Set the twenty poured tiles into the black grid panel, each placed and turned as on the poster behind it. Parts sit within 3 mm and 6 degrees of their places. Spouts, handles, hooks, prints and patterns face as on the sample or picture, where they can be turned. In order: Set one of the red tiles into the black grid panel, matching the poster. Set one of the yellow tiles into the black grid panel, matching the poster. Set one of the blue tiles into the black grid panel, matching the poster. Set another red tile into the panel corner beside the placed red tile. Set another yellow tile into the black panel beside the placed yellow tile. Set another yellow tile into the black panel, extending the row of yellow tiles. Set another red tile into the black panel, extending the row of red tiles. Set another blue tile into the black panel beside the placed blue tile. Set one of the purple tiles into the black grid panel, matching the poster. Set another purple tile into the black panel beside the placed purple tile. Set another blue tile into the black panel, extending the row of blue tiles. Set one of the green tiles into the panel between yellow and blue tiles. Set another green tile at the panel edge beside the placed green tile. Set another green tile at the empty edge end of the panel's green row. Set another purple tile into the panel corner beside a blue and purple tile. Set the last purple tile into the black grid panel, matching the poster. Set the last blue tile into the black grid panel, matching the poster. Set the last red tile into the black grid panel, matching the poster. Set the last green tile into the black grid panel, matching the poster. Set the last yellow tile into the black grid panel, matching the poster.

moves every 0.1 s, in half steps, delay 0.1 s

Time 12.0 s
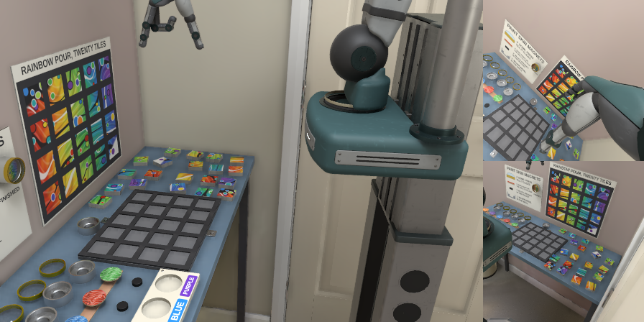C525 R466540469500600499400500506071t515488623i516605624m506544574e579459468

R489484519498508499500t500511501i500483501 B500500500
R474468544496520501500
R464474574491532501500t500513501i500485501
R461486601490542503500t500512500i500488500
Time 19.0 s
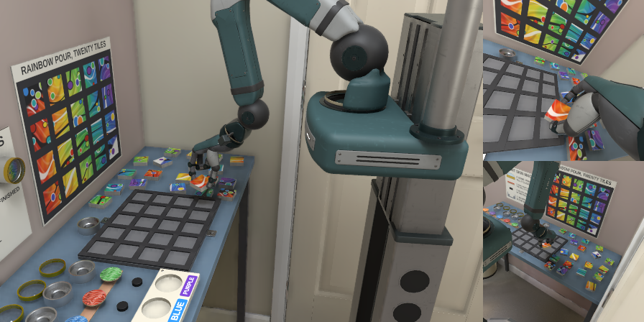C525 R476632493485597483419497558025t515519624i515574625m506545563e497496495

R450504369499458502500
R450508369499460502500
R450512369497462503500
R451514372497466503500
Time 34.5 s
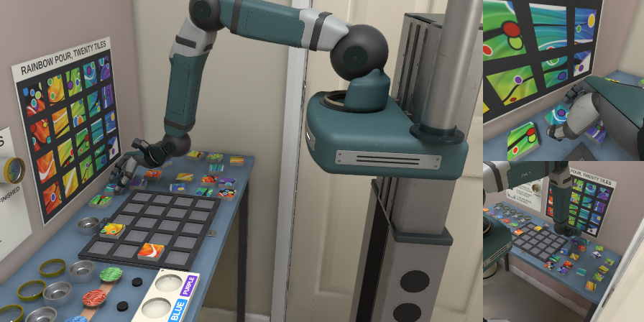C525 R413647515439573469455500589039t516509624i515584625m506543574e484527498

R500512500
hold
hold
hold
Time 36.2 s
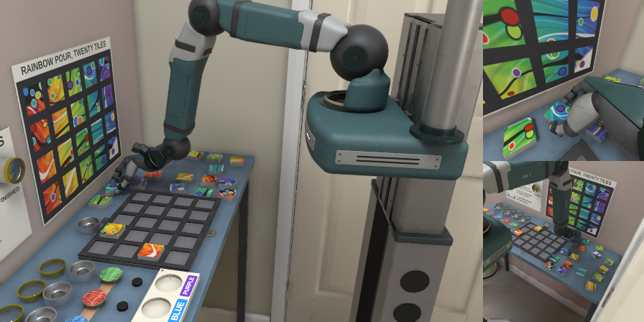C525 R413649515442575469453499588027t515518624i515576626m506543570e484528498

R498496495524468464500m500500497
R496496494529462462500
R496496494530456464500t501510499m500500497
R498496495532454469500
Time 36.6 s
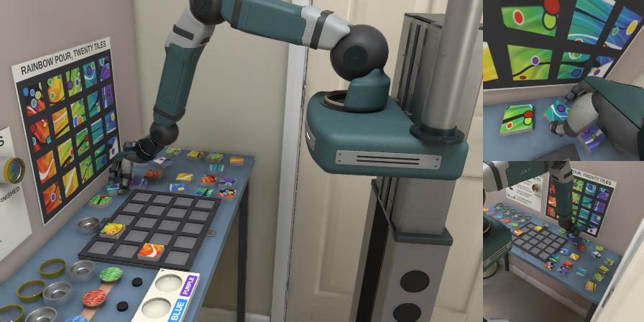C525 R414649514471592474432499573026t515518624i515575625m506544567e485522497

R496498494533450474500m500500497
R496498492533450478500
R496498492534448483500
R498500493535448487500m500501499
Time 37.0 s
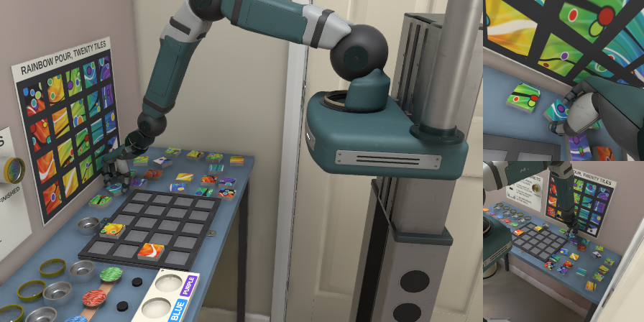C525 R414648514496600492410499543026t515518624i515575625m506544564e485520495

R499502491536446490500
R501502492534452493500
R500500494529460496500
R501492496520474499500
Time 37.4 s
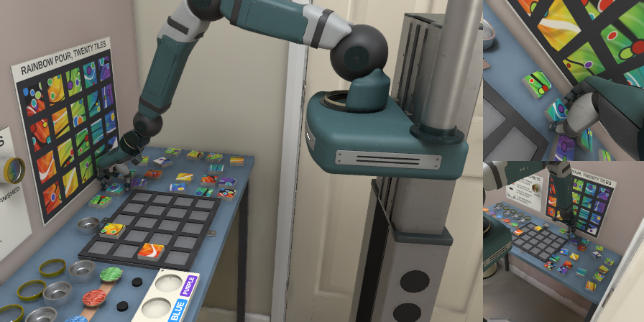C525 R414648513501598518400500507026t515518624i515574625m506544563e484519493

R501476498
R505460491
R516448478497500501500
R533452455495502502500
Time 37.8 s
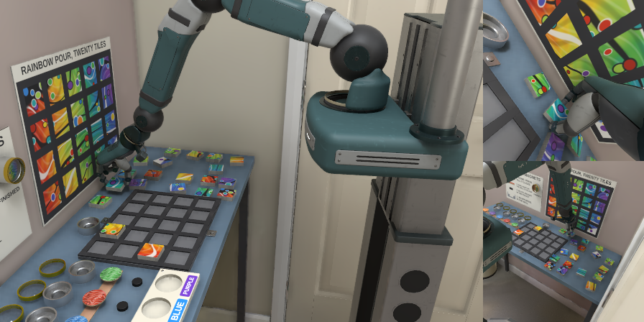C525 R416641511499597523400499499026t515518624i515574625m506544563e486512491

R556466427490502503500
R565486415488504504500
R562504418488502504500
R548520437490500503500
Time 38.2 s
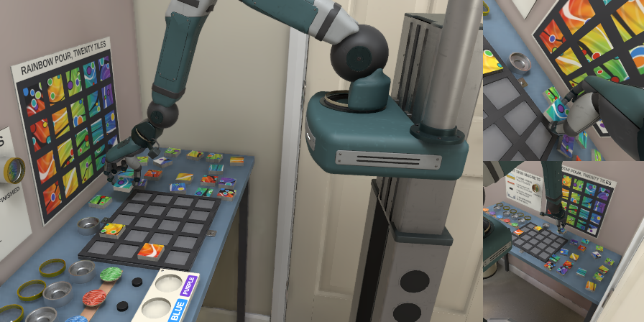C525 R427636496496599516400496501026t515518624i515574625m506545563e489504485

R532530458493500502500
R517528476
hold
hold
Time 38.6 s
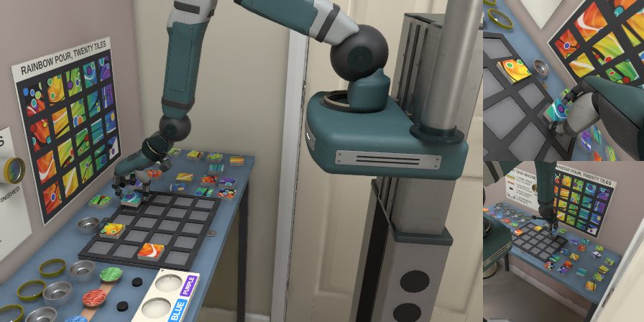C525 R433642488495599513400495501026t515518624i515574625m506545563e487505481

hold
R498508499502498501500
R498518499504496501500
R498518499
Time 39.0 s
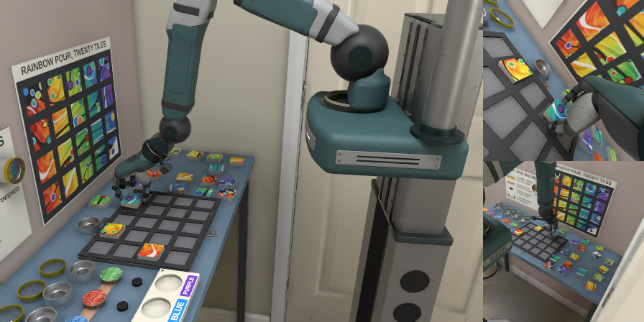C525 R432643488495599513400495500026t515518624i515574625m506545563e487506481

R500512500502498501500
R501506498
R503504497
R503504497499500497500
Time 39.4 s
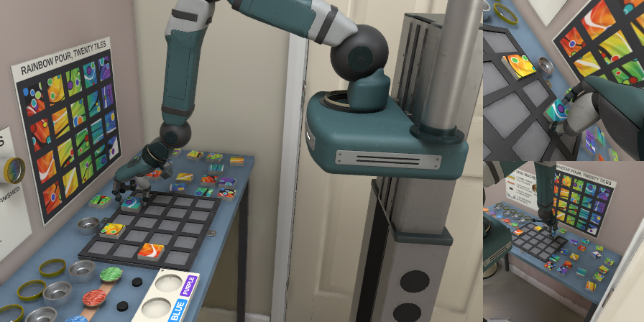C525 R432645488494599514400494498026t515518624i515574625m506545563e485509481

R501502496
R501502498500498494500
R498504499499498491500
R498502499498500493500
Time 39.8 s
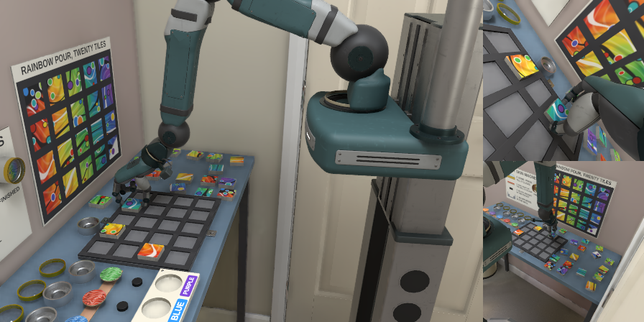C525 R433646487498599514400498498026t515518624i515574625m506545563e485509481

hold
hold
hold
Rt501505499i501495499
R500498500t501500500i500499500
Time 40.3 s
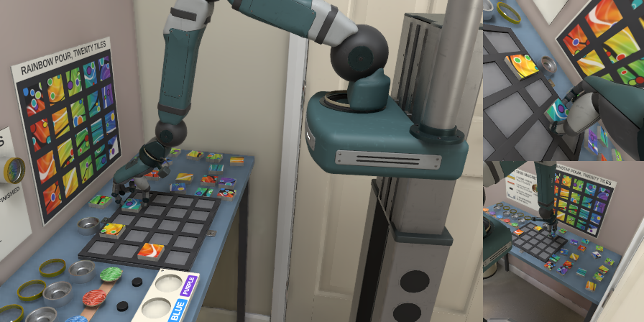C525 R432646487500599513400500498026t515518624i515574625m506545563e485509481

Rt500498500i500502500
Rt500496500i500504500
hold
hold
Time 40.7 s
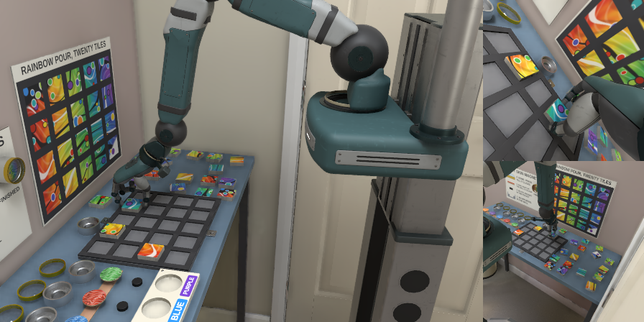C525 R432646487500599513400500498029t515516624i515577625m506545563e485508481

R500486500t500499500m500499505
R501470503i500501500m500500506
R500458517502502501500m500501507
R502454537503504499500m500500506
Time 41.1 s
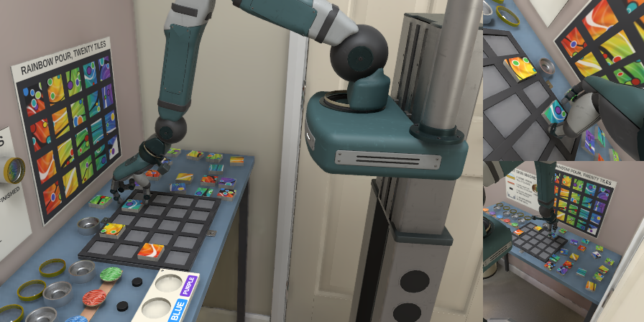C525 R433643487500599514400500498032t515514624i515579625m506544567e487506481

R503460567504506499500m500499505
R504470595508510501500
R504482612509510499500m500500502
R504492618509510499500
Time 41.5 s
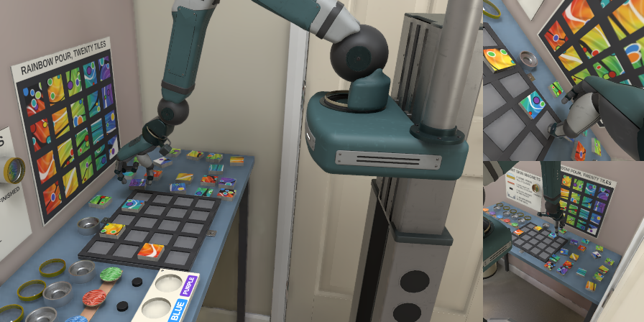C525 R433634501500598517400500503032t515514624i515579625m506543573e492499487

R504504618511510500500
R505516617511510500500
R506526602509508499500
R507532581507506498500
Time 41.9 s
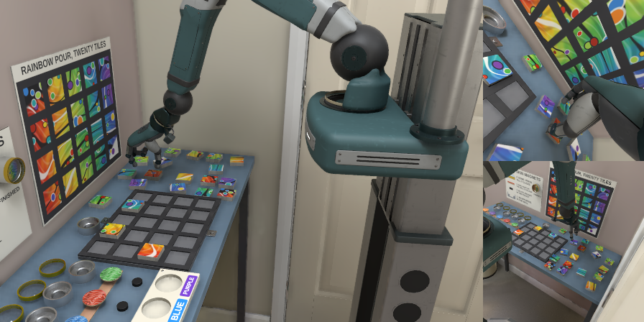C525 R434635526503597524401500511033t515514624i515579625m506544574e494502499

R504536553506504500500
R502534530
R502522513
hold
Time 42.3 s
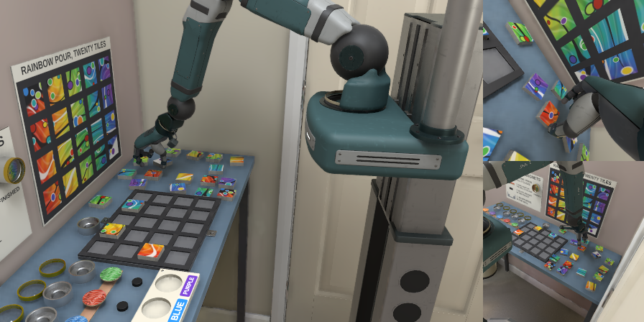C525 R435643539504596528401500514033t515514624i515579625m506544574e493511506

hold
hold
R500512500
R500524500
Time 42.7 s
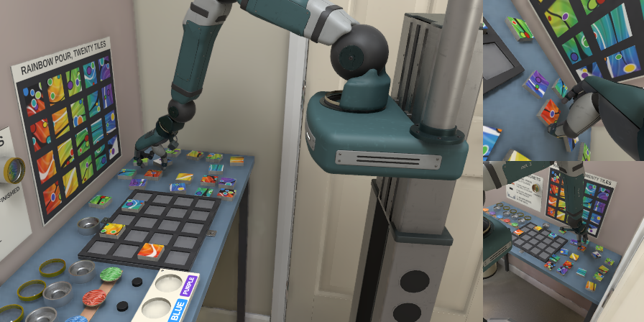C525 R435643539504596528401500514033t515514624i515579625m506544574e493511507

R500526500
R498520499
R501512498
hold
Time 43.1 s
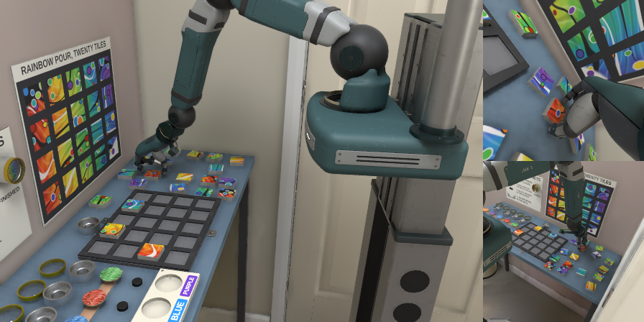C525 R435648539504596528401500514033t515514624i515579625m506544574e492516507

hold
Rt500505500i500495500
hold
Rt500505500i500495500
Rt500504500i500495500
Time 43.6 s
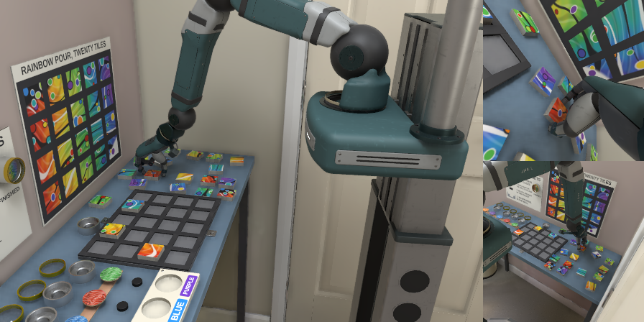C525 R435649539504596528401500514028t515517624i515576625m506544574e492516507

Rt500502500i500497500
Rt500506499i501494499m500500498
Rt501510498i502490498m500500497
Ri501490498m500500497
R500500500498502499500t501511498i501489498m500500497
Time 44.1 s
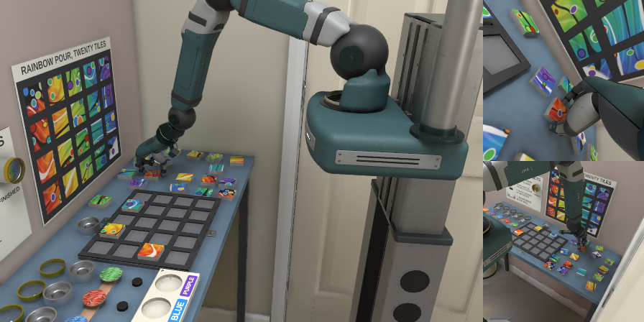C525 R435648539504596528401500514025t515518624i516574625m506544572e492516507

R499500502490512503500m500500497
R499498504482526504500m500500497
R500498506472538507500m500500497
R502498507469546510500
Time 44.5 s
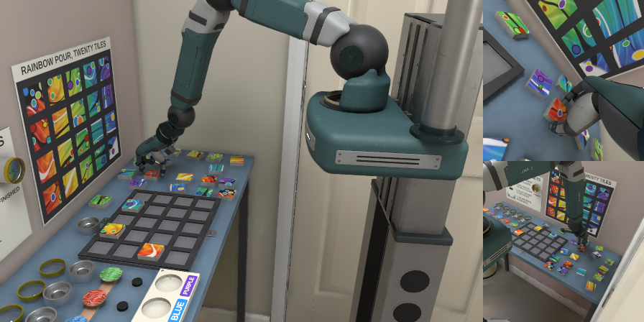C525 R435648539505598518404500527025t515519624i515574625m506544568e492515508

R504500508467550514500m500500497
R504500508470550519500
R504502506471550521500
R507502505472550524500m500501497
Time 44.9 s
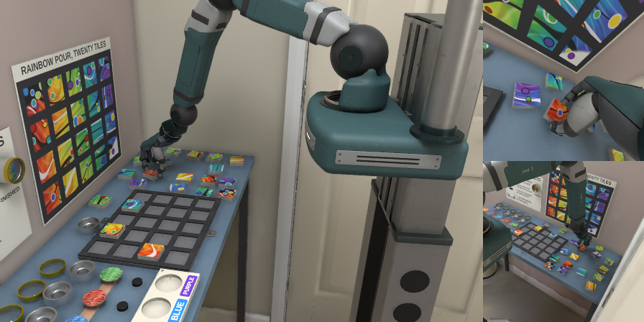C525 R435648539494600494420499560025t515519624i515574625m506544565e493515510

R508502503473548526500
R508504503475544527500
R508504503480538527500
R506500502485528522500
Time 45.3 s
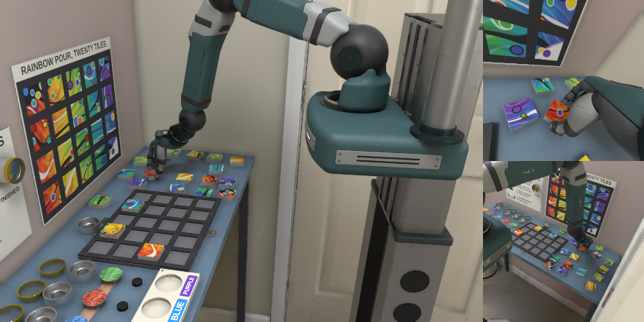C525 R435648539471594481446500584025t515519624i515574625m506545563e494517512

R504486499493516514500
R501468496498504506500
R506458483500498500500
R512454462501492498500
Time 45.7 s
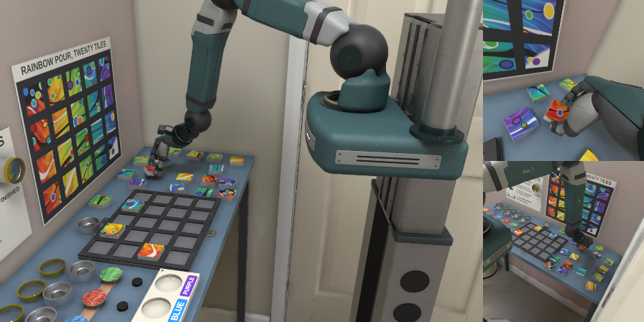C525 R436644539461590480454500589025t515519624i515574625m506545563e494515512

R523460432503488499500
R530466407503482499500
R533474391503478497500
R535482385503476497500
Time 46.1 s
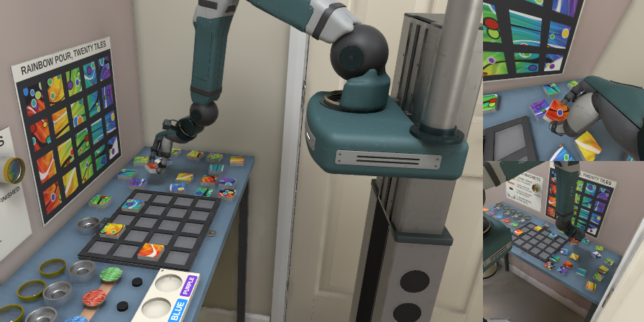C525 R441635523464591478445499584025t515519624i515574625m506545563e496505505

R537488381503476499500
R537490380503474499500
R535494379503472499500
R535498379503470499500
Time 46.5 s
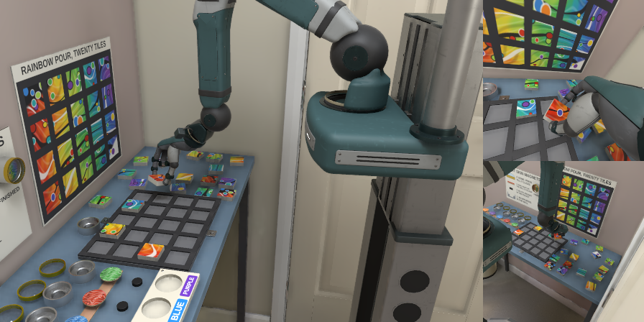C525 R450633498470592474430497572025t515519624i515574625m506545563e494499494

R535500379503468499500
R537502380503468499500
R537504380503466499500
R535508381503464499500
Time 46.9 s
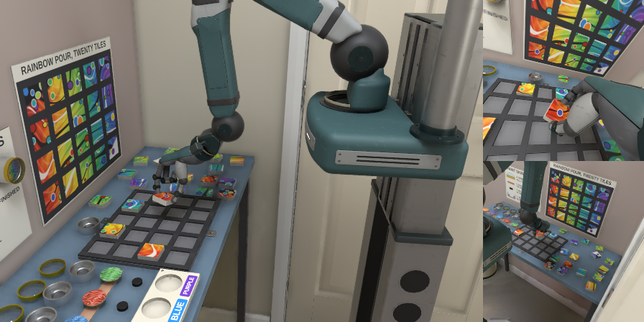C525 R458633473477593470415496553025t515519624i515574625m506545563e490499479

R535512381502464501500
R536516383502464501500
R531522396502466501500
R526524411502472501500
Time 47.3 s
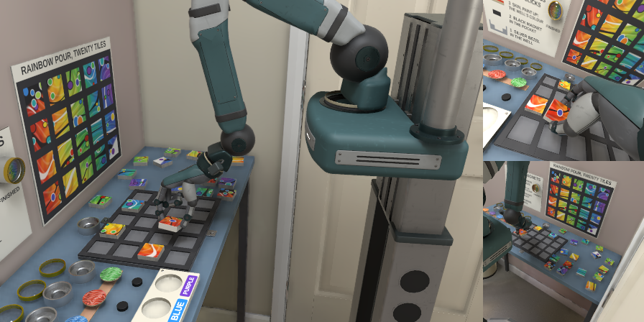C525 R466636449485593468404495529025t515519624i515574625m506545563e488501462

R519528437500480500500
R512528460500488500500
R507518481500494500500
hold
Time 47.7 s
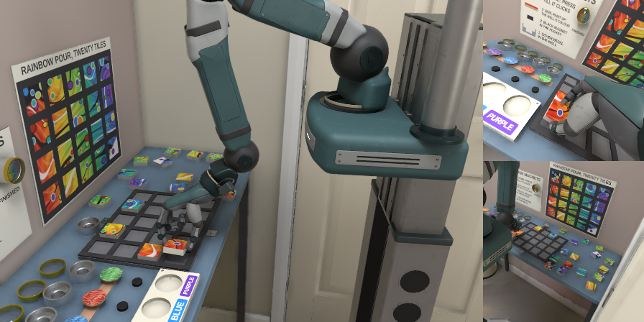C525 R470642438490594467401495516025t515519624i515574625m506545563e487509450

R501500498
hold
R499502497
R498510499
R498516499498502499500
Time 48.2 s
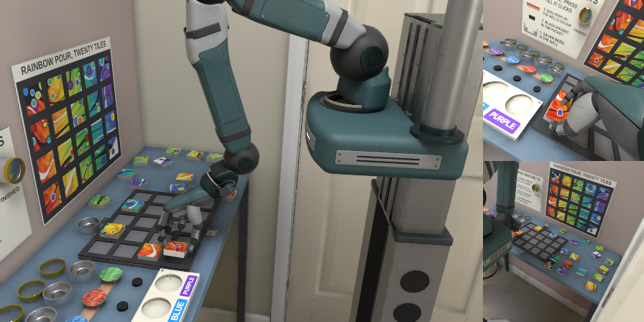C525 R470642437490594467401495516025t515519624i515574625m506545563e487509449

R500516500
R500512500
R502508501
R501504503
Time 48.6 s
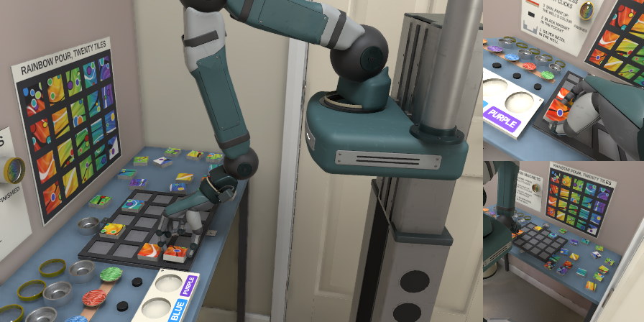C525 R470645437490593466401495516025t515519624i515574625m506545563e485512449

R503502503
R503502503501500498500
R501502503502500494500
R499504502502500490500
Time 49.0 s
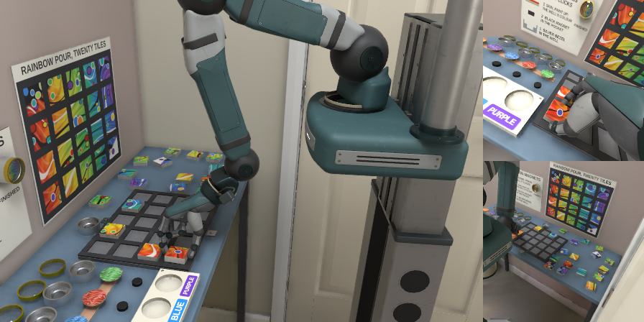C525 R470646437490594466401496517025t516519624i515574625m506545563e485513449

R500502500
hold
hold
Rt500508499i501492499
R502498501t500503500i500497500
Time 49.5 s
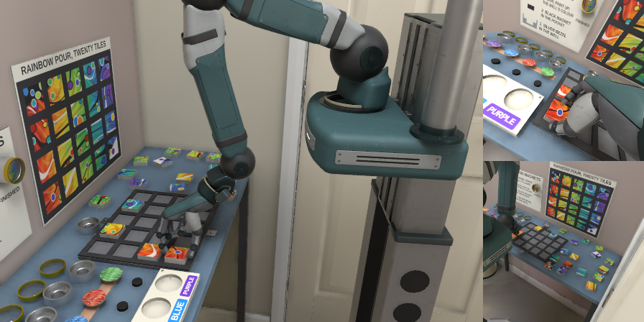C525 R470646438494594467401500517025t516519624i515574625m506545563e486511449

Rt500499500i500501500
Rt500497500i500503500
hold
hold
hold
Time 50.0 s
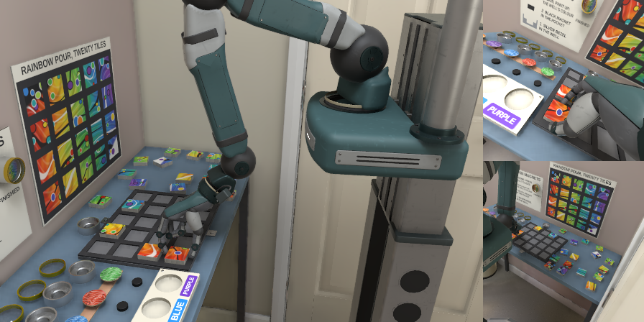C525 R470646438494594467401500517029t516516624i515577625m506545563e486511449

R500486500500500500500
R497470503
R486462521500506500500m500499503
R472462543500514500500m500499506
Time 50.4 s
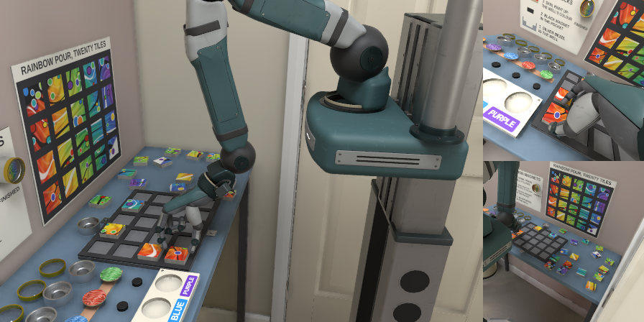C525 R470642438494594467402500517030t516516624i515577625m506545563e487508450

R459468577500524500500i500501500m500500507
R452474604500532500500m500500506
R454480620500534500500m500500506
R464486627500536500500t499499500
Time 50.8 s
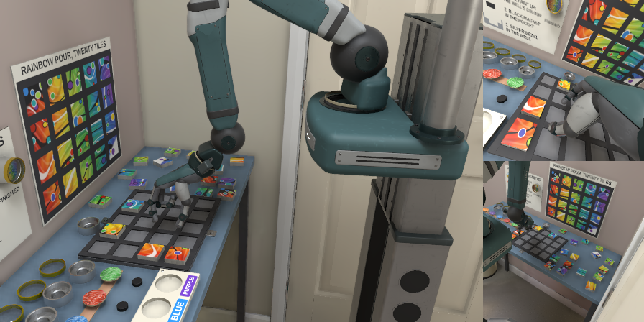C525 R461635456488594469407500536030t516516624i515578625m506544570e489500463

R476492632500536500500
R484494637502534501500
R496496639502534501500m500500501
R507496639500534500500
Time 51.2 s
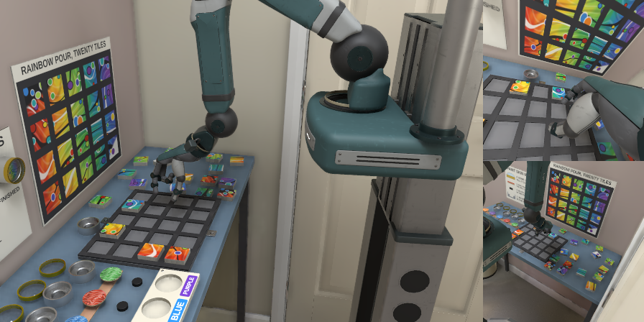C525 R456633483480594473419500559031t515515624i515578625m506544574e492497481

R516498638500534500500
R527498637500534500500
R536500634502534501500
R546502632502534501500
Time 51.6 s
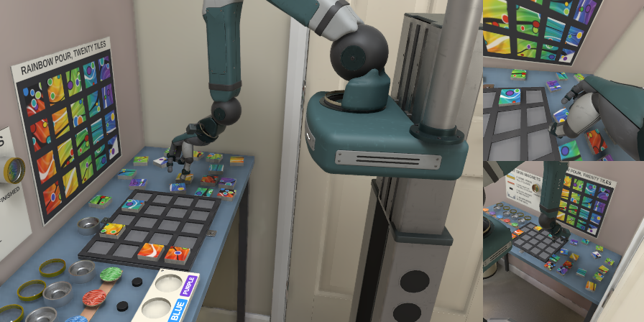C525 R460633512474594478437500578031t515515624i515578625m506544574e498496499

R555504629501534498500
R563504625501534498500
R571506620502532501500
R578508613502532501500
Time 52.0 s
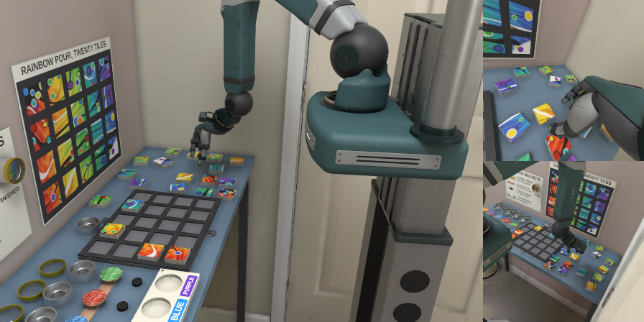C525 R471633538469594486459500591031t515515624i515578625m506544574e507497514

R586512610501532498500
R590516603501532498500
R588522587502528501500
R577528568502524501500
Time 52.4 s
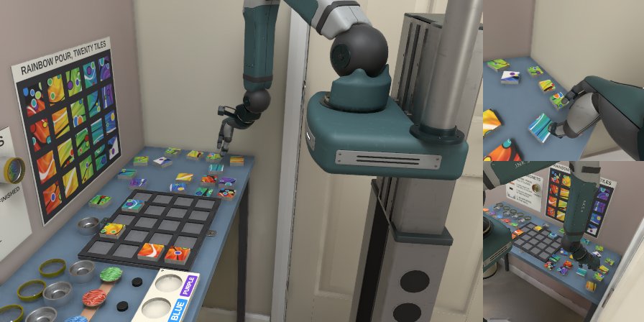C525 R488636560467594493481500598031t515515624i515578625m506544574e519499527

R558534546501516498500
R538534529501510498500
R521520514
R509506505
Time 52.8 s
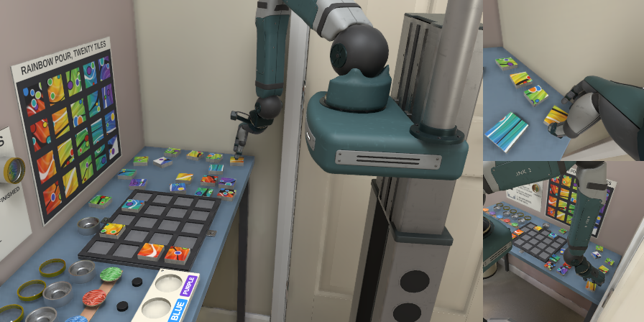C525 R499643569467594497492500600031t515515624i515578625m506544574e525506536

hold
hold
R500512500t500499500i500501500
R498524499
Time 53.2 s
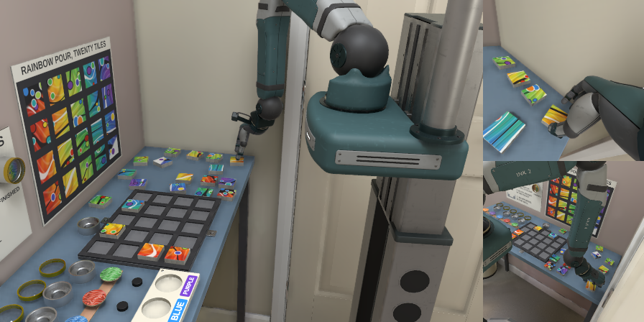C525 R499643569467594497492500600031t515515624i515578625m506544574e526507536

R498526499
R500522500i500501500
R500512500
hold
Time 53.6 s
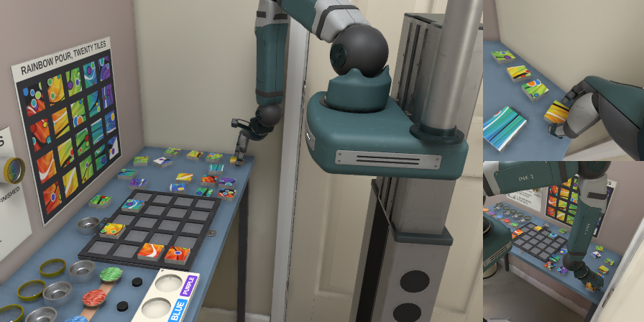C525 R499648569467594497492500600032t515514624i515579625m506544574e525512538

R500500500
hold
Rt500505500i500495500
hold
Ri500495500
Rt500504500i500495500
